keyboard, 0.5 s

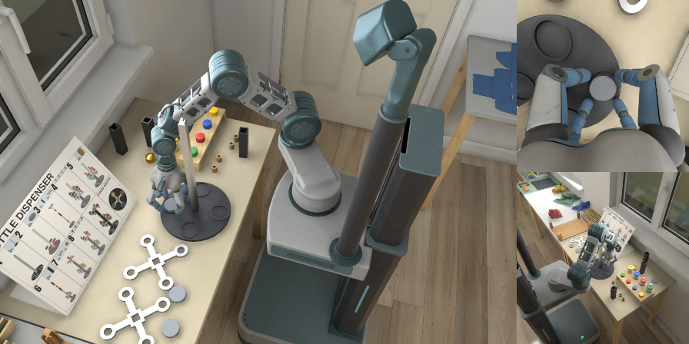R -255 1246 857, -2 99 -14, -59 10 80, 63, tips 0 -41 157, 41 0 157, 0 41 158, -41 0 157. Base. Camera 1281, 2 78 62, 100 -2 0

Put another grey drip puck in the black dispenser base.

> a9 r55 w3 e1 middle 0 -1 -1
